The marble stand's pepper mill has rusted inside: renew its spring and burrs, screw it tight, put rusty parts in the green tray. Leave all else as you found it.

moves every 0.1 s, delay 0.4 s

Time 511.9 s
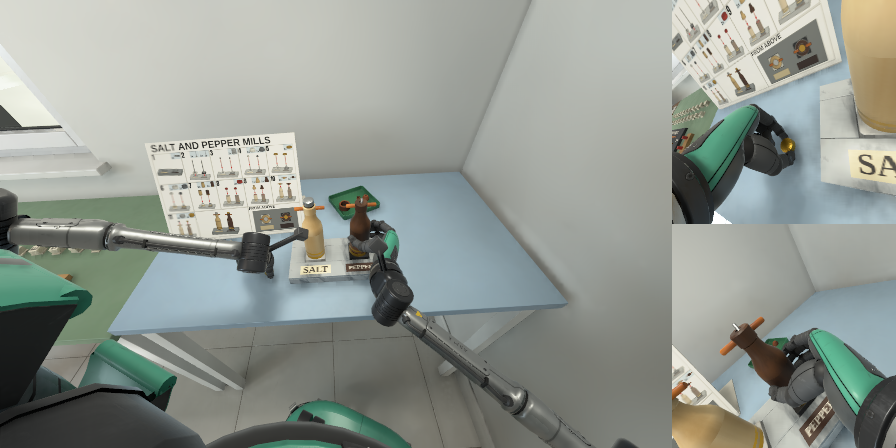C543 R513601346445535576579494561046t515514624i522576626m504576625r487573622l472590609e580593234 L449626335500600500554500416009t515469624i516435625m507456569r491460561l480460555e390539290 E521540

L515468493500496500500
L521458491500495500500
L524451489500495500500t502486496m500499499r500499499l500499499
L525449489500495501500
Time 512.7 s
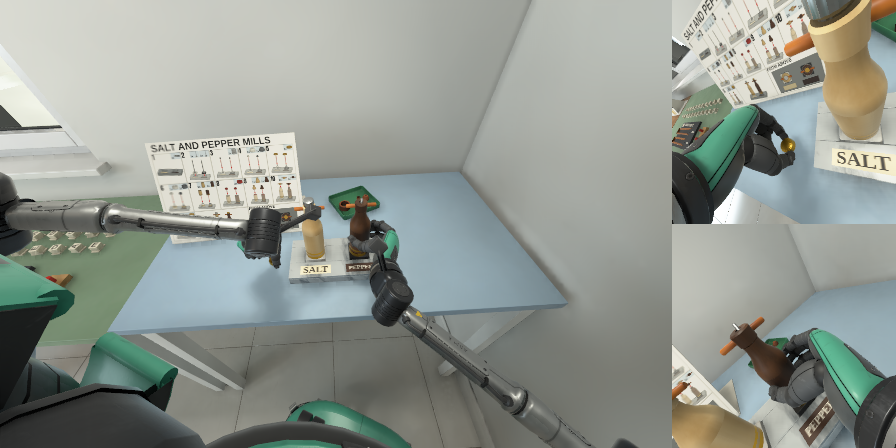C543 R513601346445535576579494561046t515514624i522576626m504576625r487573622l472590609e580593234 L458607330501600501560500420009t515469624i516435625m507455563r490458557l478459551e392537293 E521540

L532451496500495501500e536472525
L535453499499495501500e540460521
L538456505499495501500e543452516
L542460510500495500500e546450510
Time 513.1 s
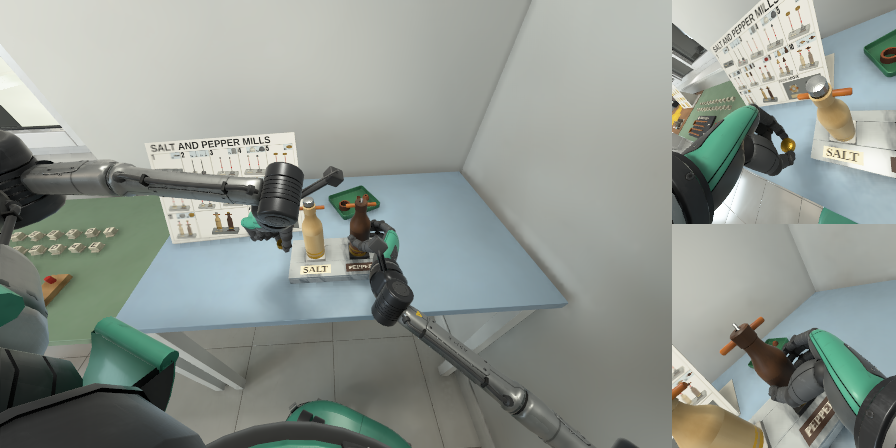C543 R513601346445535576579494561046t515514624i522576626m504576625r487573622l472590609e580593234 L468586326501600501565500424009t515469624i516435625m507455563r490458556l478459551e399531300 E521540

L544471517500496500500e549453505
L546478524500496500500e551458501
L546489531e551466498
L544498534500499499500e548484501
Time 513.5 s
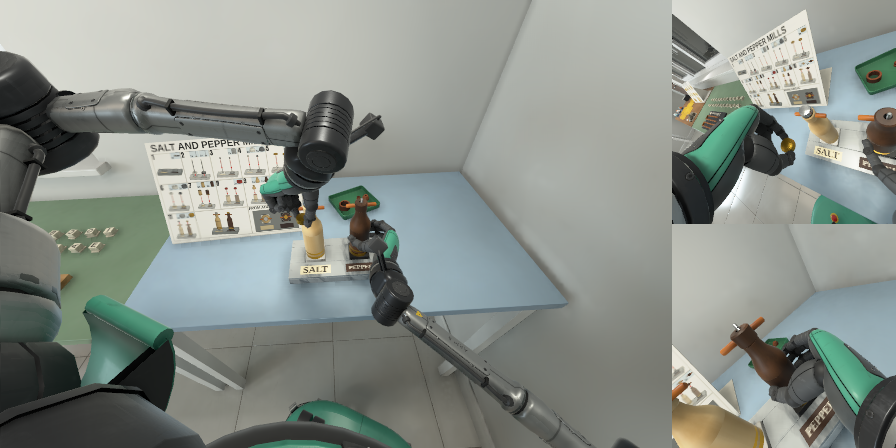C543 R513601346445535576579494561046t514514624i522576626m504576625r487573622l472590609e580593234 L483568327500600500570500429009t515469624i516435625m507455563r490458556l478459551e414517308 E521540

L536507532e539499504
L527513527501500499500
L516518518
Rt499518497i499488497r501500501 L507521509
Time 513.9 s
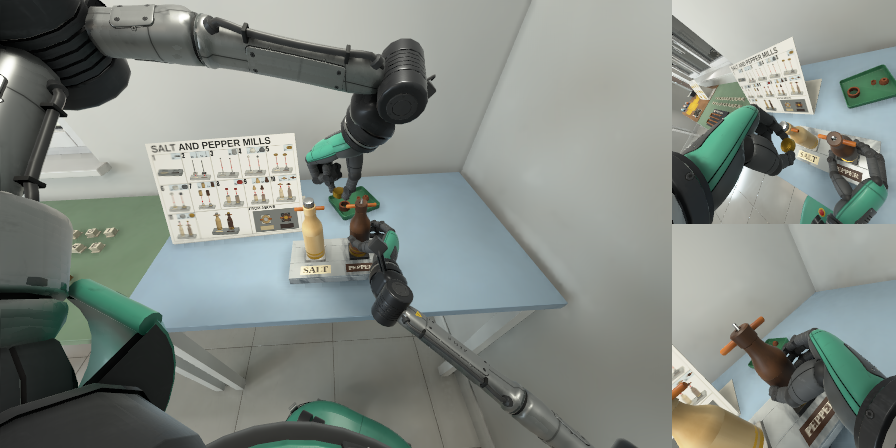C543 R513601346445534576579494561046t515514624i522576626m504576625r487573622l472590609e579593234 L501561337499600500574501432009t515469624i516435625m507455563r490458556l478459551e435500310 E521540

L502515503
hold
Ri499488498r500497500
hold
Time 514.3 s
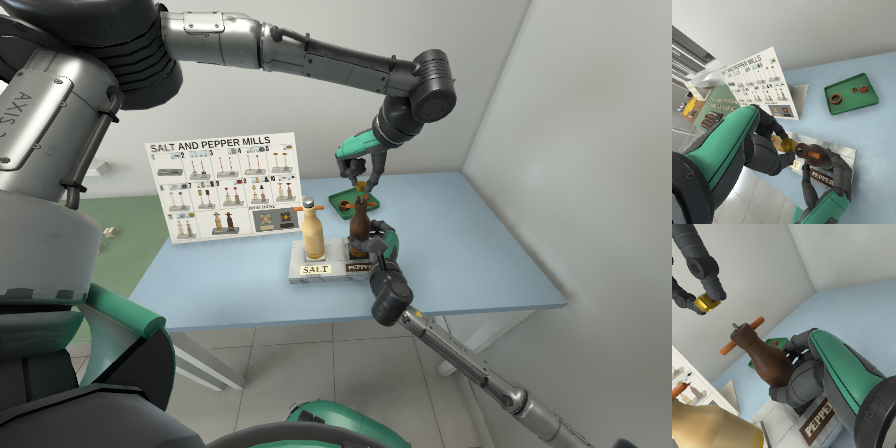C543 R513601346445535576579494561046t515514624i522576626m504576625r487573622l472590609e579593234 L511566346500600500574500433009t515469624i516435625m507455563r490458556l478459551e448501311 E521540

hold
hold
hold
L500501499
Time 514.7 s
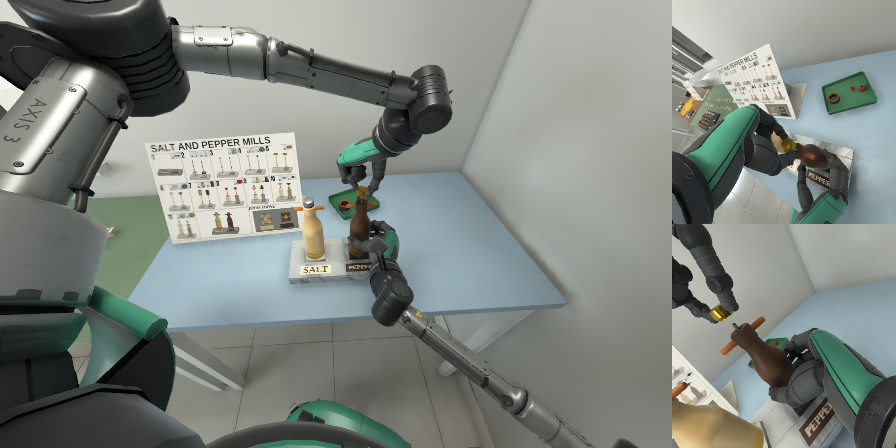C543 R513601346445535576579494561046t515514624i521576625m504576625r488573623l472590609e580593234 L512569346500600500574500433009t515469624i516435625m507455563r490458556l478459551e449503312 E521540

L500503498
L500503498
L500502499
L500501499
L500503499
L500504500
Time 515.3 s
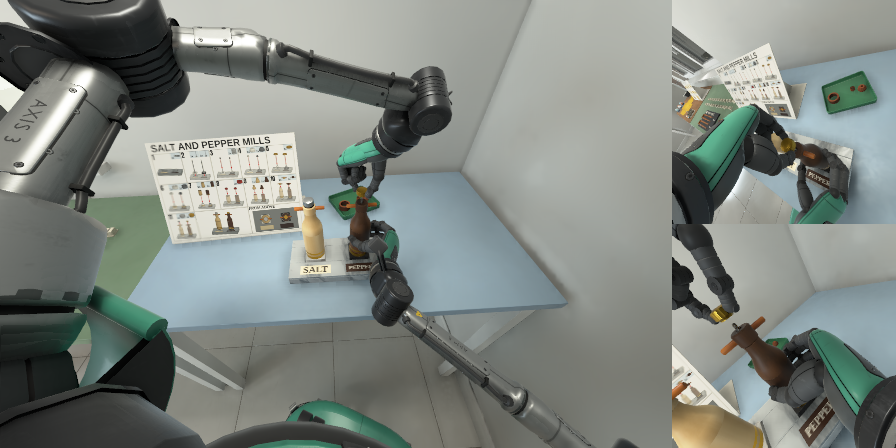C543 R513601346445535576579494561046t515514624i520576625m504576625r488573623l472590609e580593234 L512570346500600500574500432009t515469624i516435625m507455563r490458556l478459551e449503312 E521540

L500506500
Rm501495499r500496499 L500506500
L500506500
L500505500
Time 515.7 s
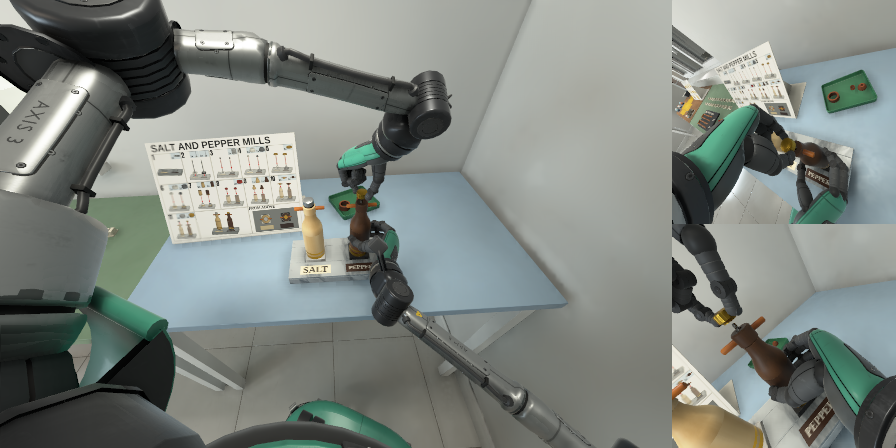C543 R513601346445535576579494561046t515514624i520576625m504576625r488573623l472590609e580593234 L512571346500600501574500432009t515469624i516435625m507455563r490458556l478459551e449504313 E521540

L500505500
R500500500 L500499500t503486496i501514496r499499499
L500499500
hold
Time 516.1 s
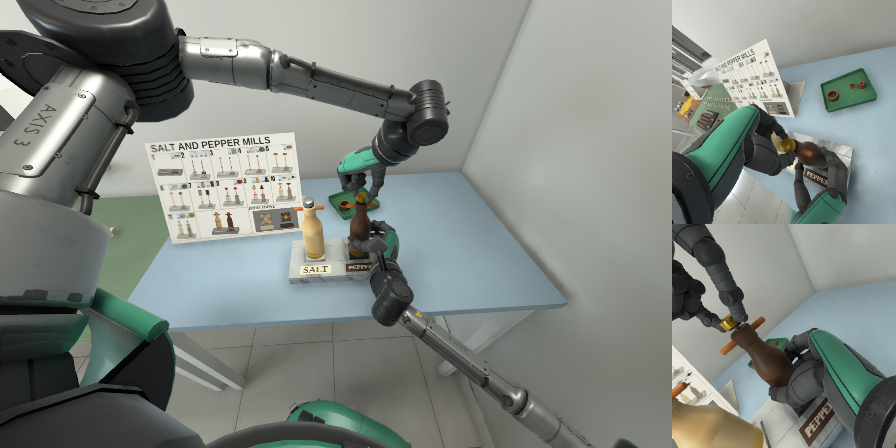C543 R513601346445535576579494561046t515514624i520576625m504575625r488572622l472590609e580593234 L512573346500600501574500432009t515469624i516435625m507455563r490458556l478459551e449505313 E521540

hold
hold
hold
L500500500500514500500
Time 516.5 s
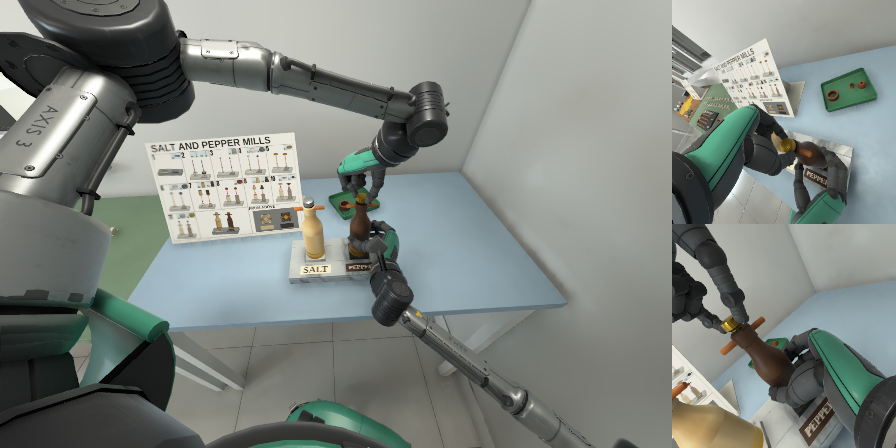C543 R513601346445535576579494561046t515514624i520576625m504575625r488572622l472590609e580593234 L512573346500600501574500432009t516469624i515435625m507455563r490457556l478459551e449505313 E521540

L500500500499530500500
L500500500499545500500e462496496
L500500500500554500500
L500500500500560499500e445506491
L500500500500561499500t499486496
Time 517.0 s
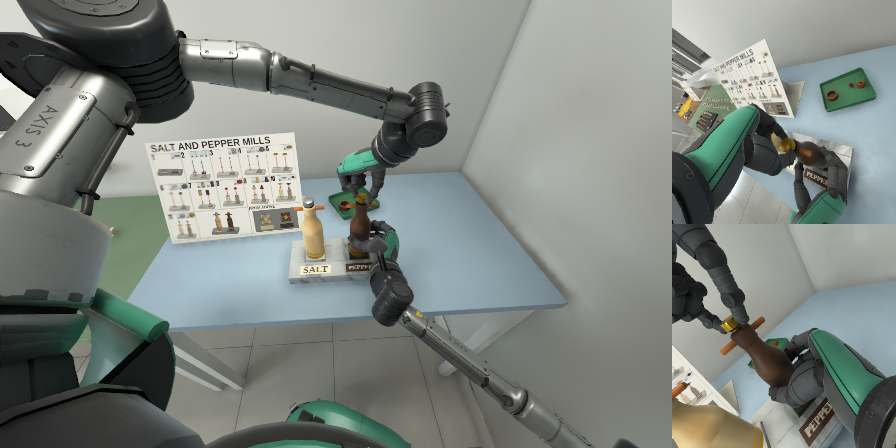C543 R513601346445535576579494561046t515514624i520576625m504575625r488572622l472590609e580593234 L512573346500600500570500428009t516469624i515435625m507455563r490457556l478459551e448505313 E521540

L500500500500560499500e450517488
L500500499500557499500
R500500500 L500500499500553499500
L501500500500548499500e481516495
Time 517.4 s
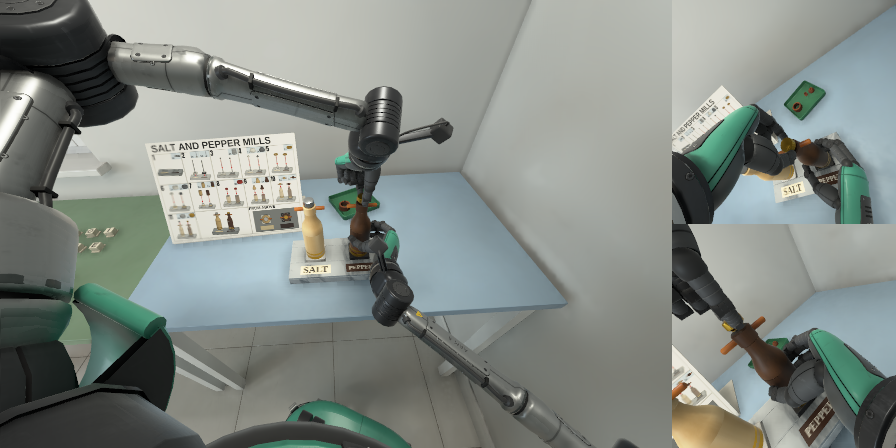C543 R513601346445535576579494561046t515514624i520576625m504575625r488572622l472590609e580593234 L512573346500600500506500400009t517469624i515435625m507455563r490457556l478459551e430505311 E521540

L501500501500546499500
L501500501500545499500
L500501501500545499500
L500501501500548500500
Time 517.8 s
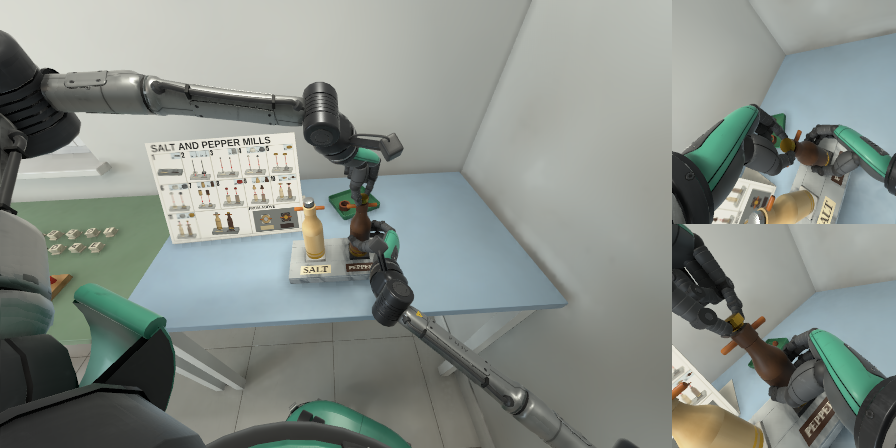C543 R513601346445535576579494561046t515514624i520576625m505575625r488572622l472590609e580593234 L512573346499600500433499426009t515469624i515435625m507455563r490457556l478459551e414512307 E521540

L500501501500553500500
L500501500500558500500
L500501500500560500500e546511519
L501501499500562501500
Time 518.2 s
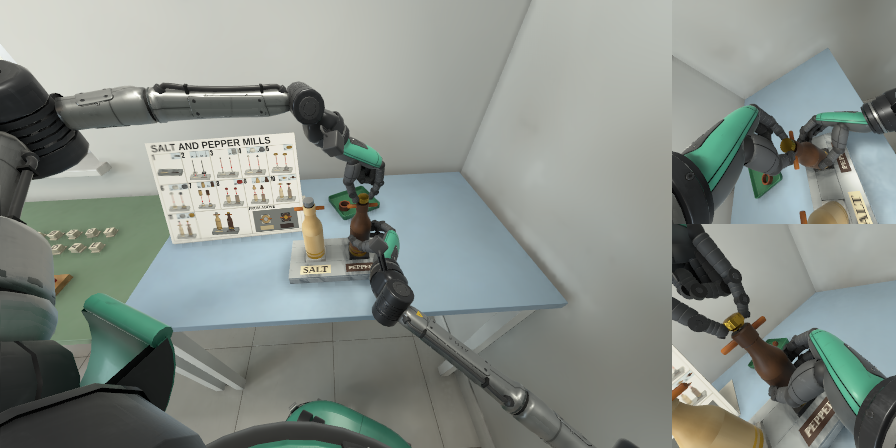C543 R513601346445535576579494561046t515514624i520576625m505575625r488572622l472590609e580593235 L512573346500600500402500479009t515469624i515435625m507455563r490457556l478459551e412519308 E521540

L501501499500562501500e562503514
L500501499499559501500
L500501499500550502500
L499500499500537502500e537498500
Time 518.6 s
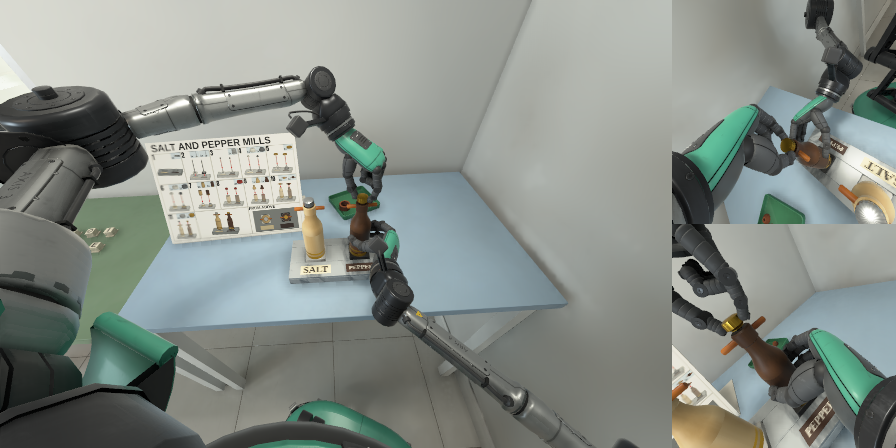C543 R513601346445535576579494561046t515514624i520576625m505575625r488572622l472590609e580593234 L512573346500600501415500553009t515469624i515435625m507455563r490457556l478459551e425525314 E521540

L499500499500520502500
hold
hold
Lt500488496i502512496
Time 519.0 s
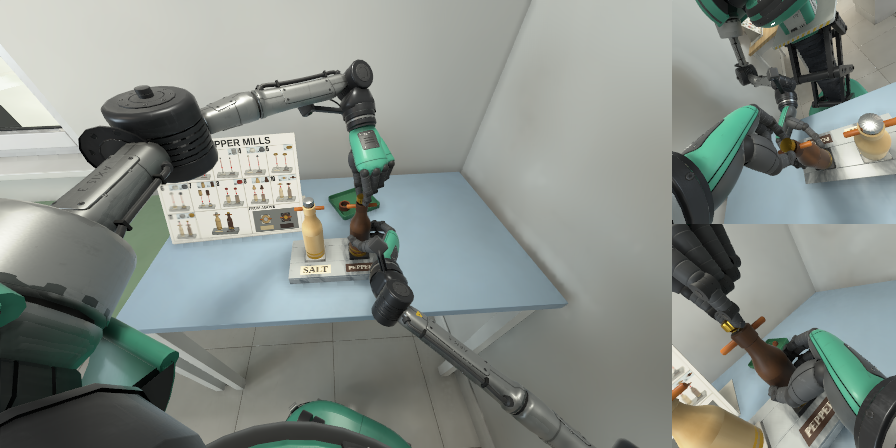C543 R513601346445535576579494561046t515514624i520576625m505575625r488572622l472590609e580593234 L512574346502600500478500597009t516469624i515435625m507455563r490457556l478459551e446527318 E521540

L500499500500496501500t500495499i501505499
L500499499500485500500t500501500i500499500
L500500500500471500500t500501500
L499500500500456500500t501501500i500498500e455498497
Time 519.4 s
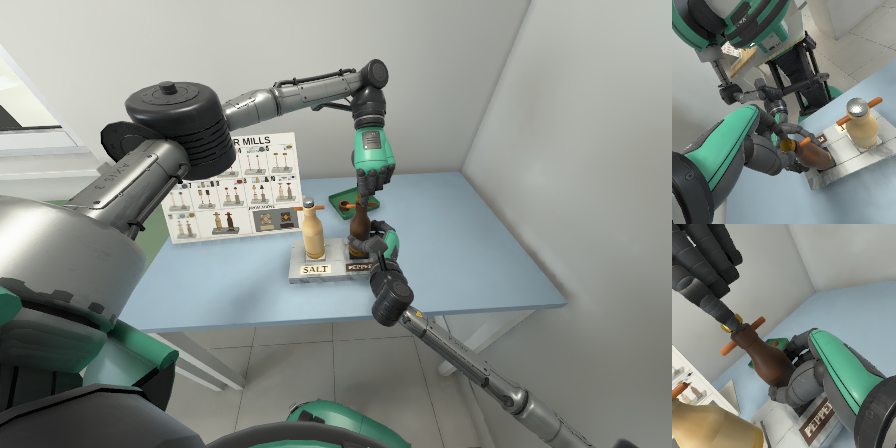C543 R513601346445535576579494561046t515514624i520575625m505575625r488572622l472590609e580593234 L512573346501600500495500600009t516469624i515435625m507455563r490457556l478459551e452526318 E521540

L500500500500445500500t501501500i500498500
L500499500500439499500t501502500i500497500
L500499500500438499500i500499500e442494484
L500499500500439499500t501501500
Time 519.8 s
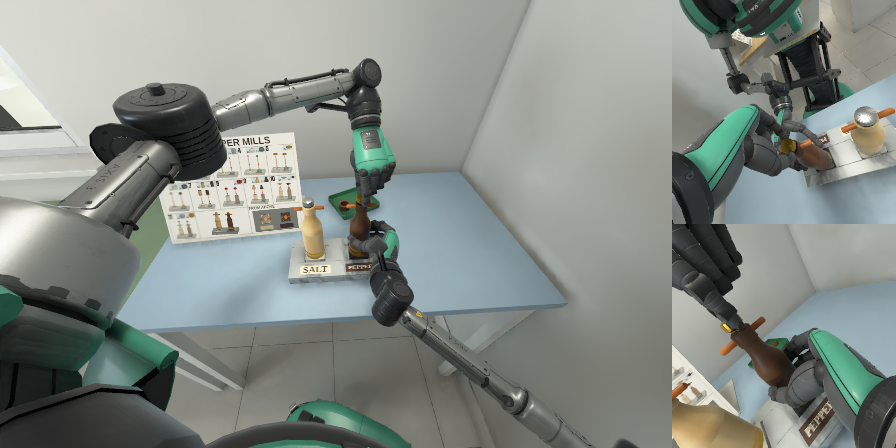C543 R513601345444534576579494561046t515514624i520575625m505575625r488572622l472590609e579593234 L512573346500600500476500597012t515471624i515434625m507455563r490457556l478459551e446526318 E521540

L500499500500441499500e459484481
L501499500501446499500e472477482
Rt497518497i501489498m500496499 L501498499501451499500
L500500499500454499500t499502500m500501503r500501502l500501502
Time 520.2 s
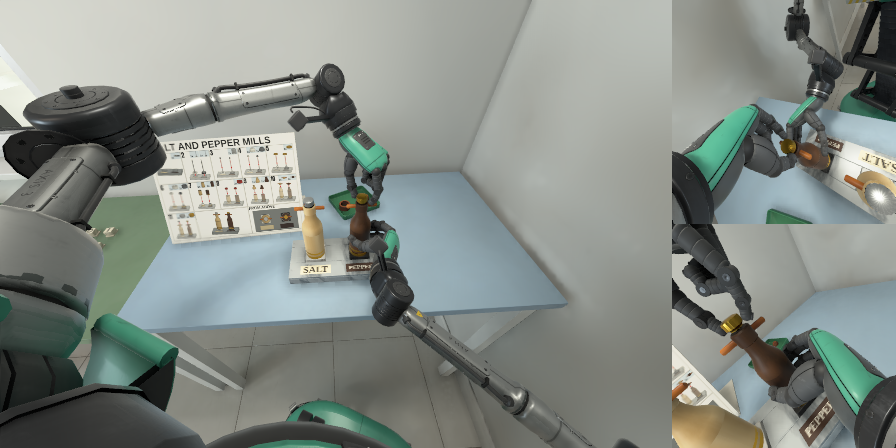C543 R513601346445535576579494561046t515514624i520575625m505575625r488572622l472590609e580593234 L512573346499600500414499550016t516474625i515431625m507455563r490457556l478459551e425525314 E521540

L500499500500455499500
L500500501501455500500m500501505r500501504l500500503e504488499
L500500500501453501500i500499500m500500506r500501504l500500503
L500500500501449501500m500500506r500500504l501500503
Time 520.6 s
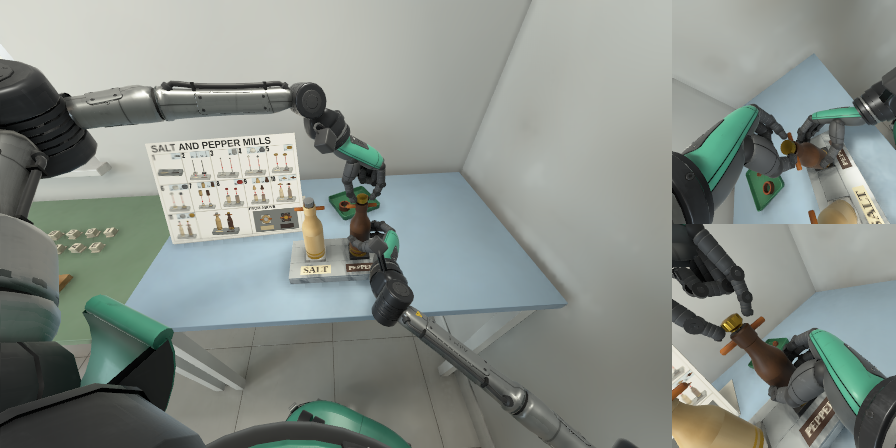C543 R513601346445534576579494561046t515514624i521575625m505575625r488572622l472590609e580593235 L512574346499600500403499477016t516474625i515431625m507455563r490457556l478459551e413517308 E521540

L500500501501444501500m499500505r500500503l500500503
L500499501501441501500m499500502e547482512
L500499501500439501500m500500502r500500502l500500502
L500499501500439501500r500500502e558491510
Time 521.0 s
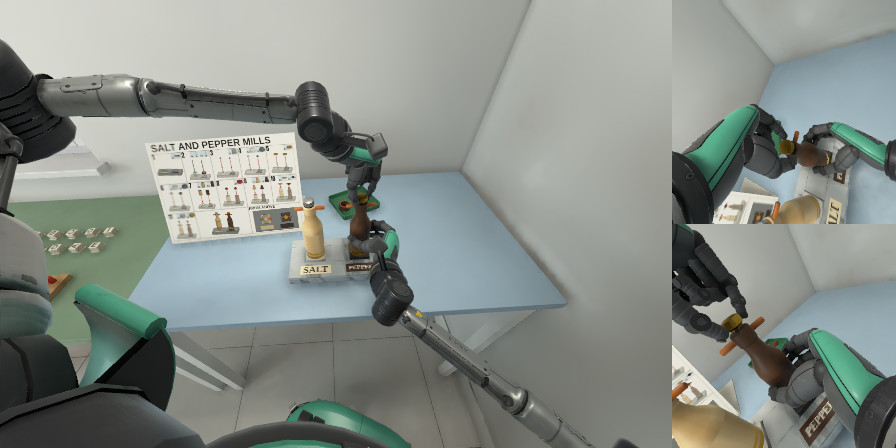C543 R513601346445535576579494561046t515514624i522575625m505575625r488572622l472590609e580593234 L512573346500600499435500424017t515476625i515431625m507456569r490459560l478459554e414512307 E521540

L500500500500442502500m500500501
L500500499500451502500l501501501e546499504
L500499499500464502500r500501501
L500499499500481501500
